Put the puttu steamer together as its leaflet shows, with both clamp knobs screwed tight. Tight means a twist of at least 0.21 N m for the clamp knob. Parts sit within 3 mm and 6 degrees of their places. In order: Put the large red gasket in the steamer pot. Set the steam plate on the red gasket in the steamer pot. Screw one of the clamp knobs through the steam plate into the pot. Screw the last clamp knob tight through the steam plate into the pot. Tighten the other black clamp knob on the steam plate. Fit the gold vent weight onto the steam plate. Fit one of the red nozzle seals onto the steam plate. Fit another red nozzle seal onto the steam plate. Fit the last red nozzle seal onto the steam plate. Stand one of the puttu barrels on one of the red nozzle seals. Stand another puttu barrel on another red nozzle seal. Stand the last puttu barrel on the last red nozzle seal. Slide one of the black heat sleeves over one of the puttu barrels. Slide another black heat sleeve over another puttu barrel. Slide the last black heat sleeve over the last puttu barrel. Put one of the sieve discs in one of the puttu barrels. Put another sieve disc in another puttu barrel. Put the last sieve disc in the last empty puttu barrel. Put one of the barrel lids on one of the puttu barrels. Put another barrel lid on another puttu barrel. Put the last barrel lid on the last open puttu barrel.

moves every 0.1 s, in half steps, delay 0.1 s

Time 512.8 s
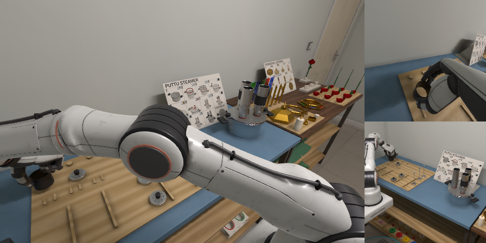C530 R375624361475597506525500597053t522529676i534603678m509602678r486558584l470557577e490547308

hold
hold
R526484512500502500500r500502498l500501498
R550472523500506500500
R570464533500508500500
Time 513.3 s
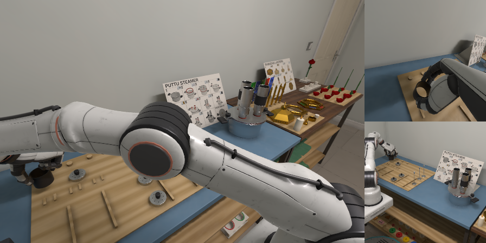C530 R377623362475597507525500597053t522529676i534603678m509602678r486559580l469559573e491544308

R582468537500510500500
R591468541500510500500
R591468541500512498500
R591468541500514498500
R591468541500514498500
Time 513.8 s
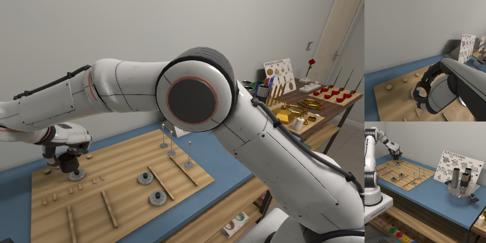C530 R399614372475596509534500594053t522529676i534603678m509602678r486560579l469559572e506524311

R591466543500516498500
R591466543500516498500
R591468541500516496500
R591468541498518496500
R589468541500518498500
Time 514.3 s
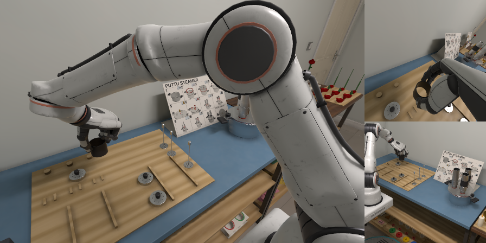C530 R423605384476596512546500589053t522529676i534603678m509602678r486560579l469559572e521511313

R591468543500518498500
R591468543500520498500
R589468543500520498500
R589468541500520498500
R591468541500520498500
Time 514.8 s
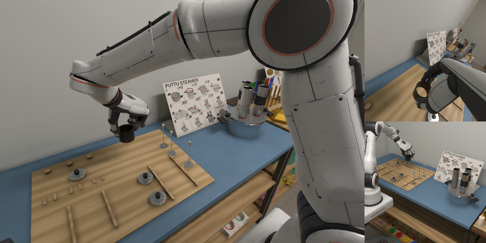C530 R447597396478596515561501579053t522529676i534603678m509602678r486560579l469559572e534504313

R591468543500520498500
R589468543500520498500
R591468543500522498500
R591466543500522498500
R589468541500522498500
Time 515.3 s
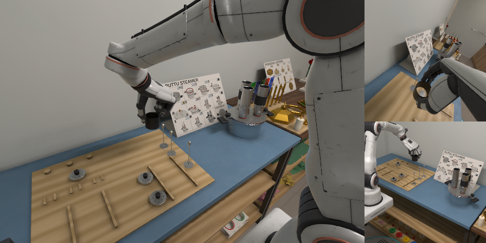C530 R472589408481596518574502567053t522529676i534603678m509602678r486560579l469559572e545500313

R589468541502520496500
R591468543502520496500
R589468543500520498500
R591468543500522498500
R591468543500522498500
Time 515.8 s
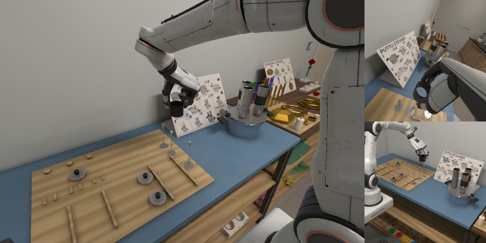C530 R496581420485597521585501552053t522529676i534603678m509602678r486560579l469559572e552498313

R587468543500520498500
R587468543502520498500
R589468543502518498500
R591466543500518498500
R589468541500518498500
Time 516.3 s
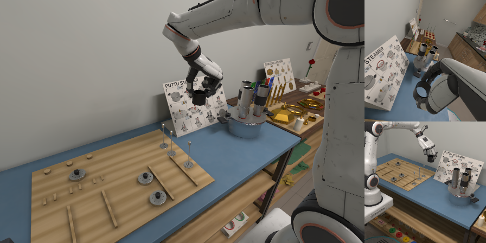C530 R520572432490597524594501535053t522529676i534603678m509602678r486560579l469559572e556498316

R589468543502518498500t500510498i500495499r499501500
R587470543502518498500
R589468543502516498500
R589468543500516498500
R589468541500514500500
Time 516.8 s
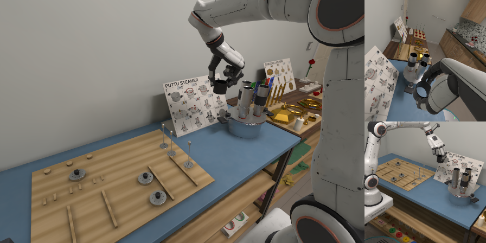C530 R544564444494597525598501520053t521529676i534603678m509602678r485561580l469559572e559499321

R589468541502514500500
R589470541502514498500
R586474539502512498500
R582480539502510498500
R572494533502508498500
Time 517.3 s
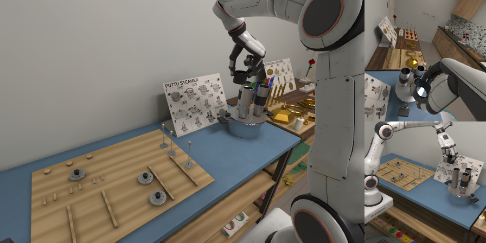C530 R569556455496597525600502507053t521529676i534603678m509602678r485561580l469559572e562502331

R558514527502508498500
R532528516
R512536504
R500522496
hold
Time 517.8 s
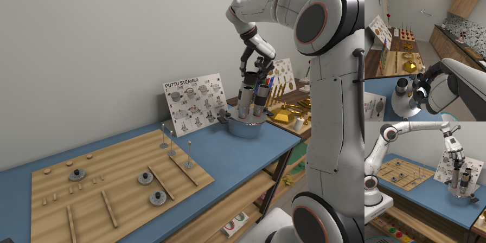C530 R582561462498597525600502502053t521529676i534603678m509602678r485561580l469559572e564505338

hold
hold
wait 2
R498500496
R498500494
hold
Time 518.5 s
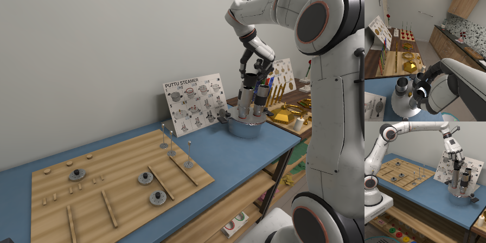C530 R582562462499597526600501502053t521529676i534603678m509602678r485561580l469559572e564505337

hold
hold
R498508498500502498500
R498516496500502496500
R498518496
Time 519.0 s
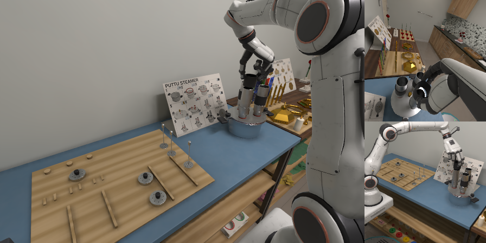C530 R581563461500597526600500501053t521529676i534603678m509602678r485561580l469559572e564505337

R500516496
R502530498
R502550498
R500566498
R500570498
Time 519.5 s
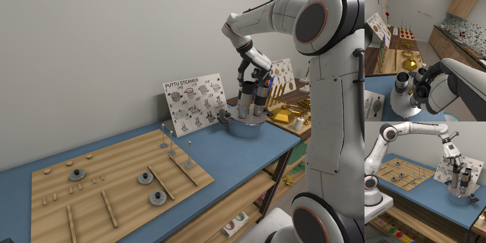C530 R581574461501597525600499501053t521529676i534603678m509602678r485561580l469559572e563505337

R500564496
R500550496
R500536496
R500524498t501510499m499494498
R500510498
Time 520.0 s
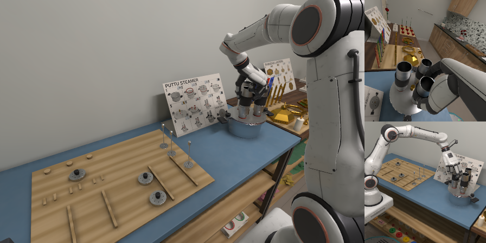C530 R581589461501597525600499501053t521529676i534603678m509602678r485561580l469559572e563506339

hold
hold
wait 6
Rt500508499i500497500m500496499
Rt500503500i500499500m500498500
Rt500499500i500501500m500501500
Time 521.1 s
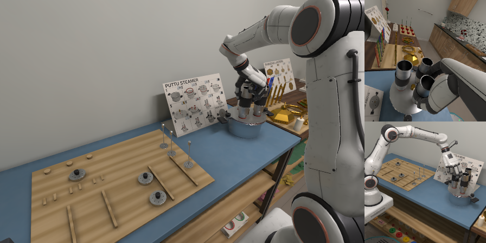C530 R581589461501597526600499501053t522528676i534602678m508602677r485561580l469559572e563506339

Rt500499500i500501500m500501500
Rt500498500i500502500m500502500
Rt500498500i500503500m500502500
Rt500495500i500505500m500506500r500499501l500499501
Rt500497500i500505500r500500505l501498505
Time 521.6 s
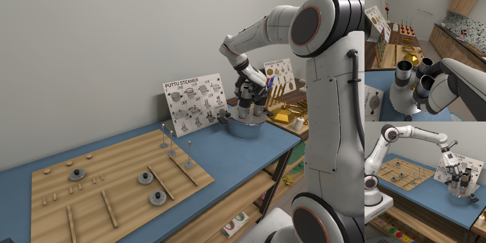C530 R581589461501597526600499501058t521526677i534605678m508604678r485561580l469559572e563506339

Rm501504500r500498505l501498504
Rr500498510l501498508
R500496498i499501500l500499505
R500472498r500499507l500500504
R500442496t500503500i500498500m500498500r500499504l501499504
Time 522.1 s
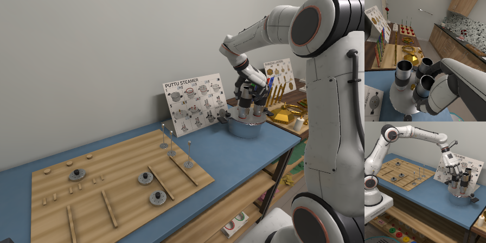C530 R581589461501597526600499501066t521523677i534610678m509610678r486558590l469556580e563506339

R500414496500500500500t500509500i500492500m500492500
R498408494498500500500t500512500i500488500m500488500
R476424478496498500500t500511500i500488500m500488500
R449450455496494500500t500510500i500488500m500488500
R431480439496492500500t500508500i500495500m500495500
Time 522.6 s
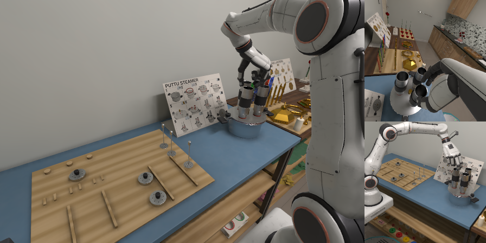C530 R579570459500597524600499501044t521534677i534599678m509598678r486557594l469555584e563504336

R425506433494492500500t500503500i500495500m500496500
R423520433492492500500t500503500
R423522433492490500500t500502499i500497499m500497499r500500499
R423522431492490500500t500501500i500499500m500499500r500501500
R425524431490490500500t500501500
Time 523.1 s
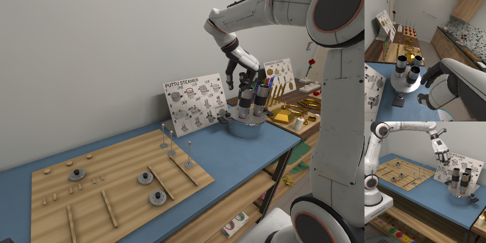C530 R559570442499598520600499510028t522541677i534591678m509591678r486557594l470555584e560499323

R423524433488488500500
R423524433488488500500
R423524433490488500500
R423524433490488500500
R425524433490488500500
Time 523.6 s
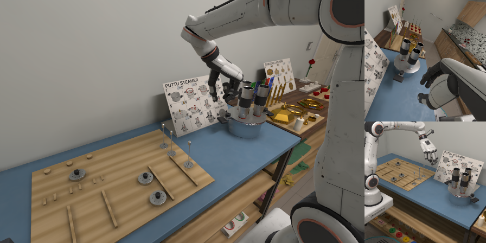C530 R538577423499599512598498520027t522542677i534590678m509591678r486557594l470555584e558497315

R425526435490490500500
R425532435490490500500
R427536435490490500500
R433546439492490500500
R439554447492492500500
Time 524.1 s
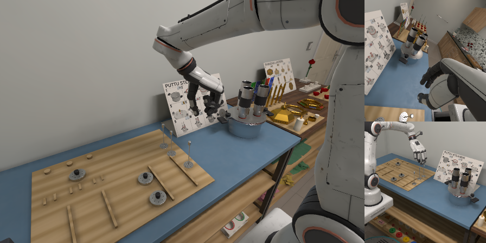C530 R517584405500600505595498530027t522542677i534590678m509591678r486557594l470555584e555497312

R456562461492494500500
R472564474494496502500
R486558486496496502500
R496546492
R500526498
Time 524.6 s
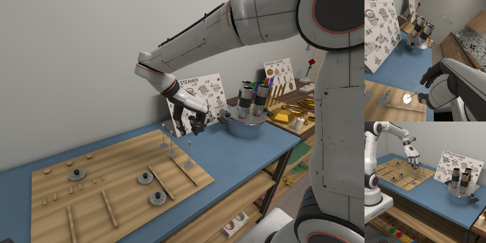C530 R506600396501600500594499535027t522542677i534590678m509591678r486557594l470555584e548499315

hold
hold
hold
hold
R504500500
hold
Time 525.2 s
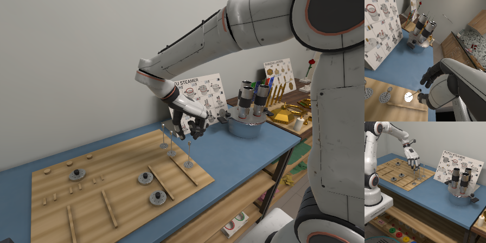C530 R506604395500600500594500535027t522542677i534590678m509591678r486557594l470555584e548499315

hold
hold
R504520500
R504540500
R502546500
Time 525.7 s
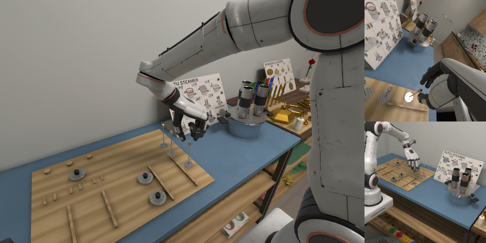C530 R506607396500600500594500535027t522542677i534590678m509591678r486557594l470555584e547500316

R502540498502500502500
R502532498
R502522498
R502510500
hold
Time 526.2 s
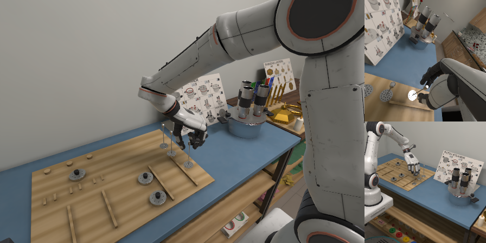C530 R506617396500600500594500535027t522542677i534590678m509591678r486557594l470555584e544501318

hold
Rt500502500i500497500m500497500
Rt500505500i500495500m500495500
Ri500494500m500495500
Rt499504500i500494500m500495500
Rt499504500i500494500m500495500
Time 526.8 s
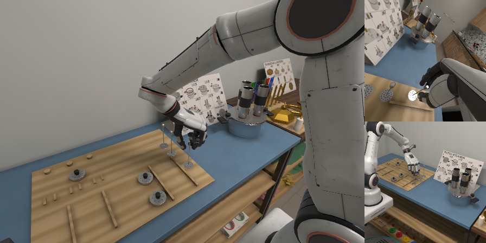C530 R506616396500600501594500535018t522547677i534585678m509586678r486557594l470555584e544501319

Rt500504500i500494500m500495500
Rt500504500i500494500m500495500
Rt500504500i500494500m500495500
Rt500504500i500494500m500495500
Rt500505500m500495500
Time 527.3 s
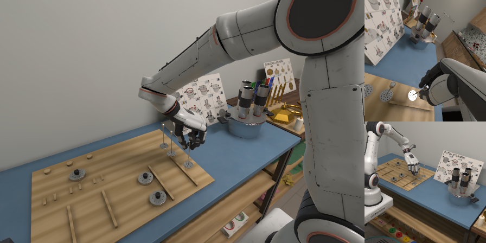C530 R506616396500600501594500535003t521552677i534576679m509578678r486557594l470555584e544501319

R502496498t500505500m500496500
R502482498t500505500
R502466500t500502499i499497499m500499499
R502454500t500503499m500498499r500500497l501501498
R504454498t500504499i499496499m500497499r500500496l501501496
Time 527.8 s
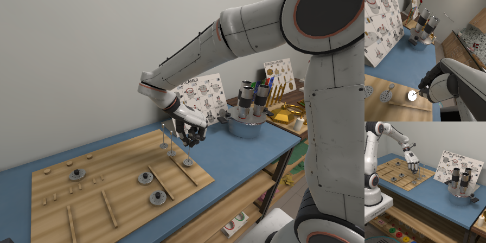C530 R506612396500600501593500535000t522557677i534572678m509574678r486558594l470555584e546500317

R502470500t500504499i499496499m500497499r500500496
R502488500r500500496l500500497
Rr500501496l500501497
hold
R504496502
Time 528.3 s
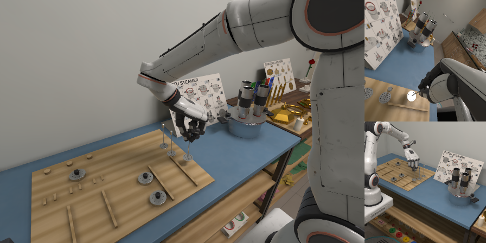C530 R506606396500600501594500535000t521557677i534571678m509573678r486558587l469557579e548499316

R512482520500498500500
R521466542500496500500
R531456562500494500500
R537454574500492498500
R541452578500490498500
